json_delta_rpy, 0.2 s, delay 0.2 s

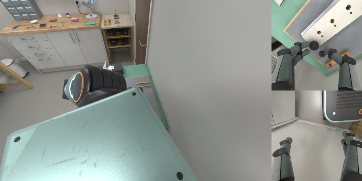R 184 -266 627, 3 -4 -100, 2 100 -4, 126, tips 0 -75 146, 12 74 147, -12 74 147. L 234 360 948, 1 0 -100, 88 48 1, 37, tips 0 27 145, 12 -27 147, -12 -26 146. Base. Head 65 54. Camera 82 67 1682, 25 53 -81, 90 -43 0

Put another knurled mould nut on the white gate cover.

{"right": {"position": {"x": 0.4, "y": 0.0, "z": -0.1}}, "left": {"position": {"x": 12.3, "y": -0.5, "z": 1.5}, "rotation": {"roll": -0.2, "pitch": -0.2, "yaw": 3.3}}}
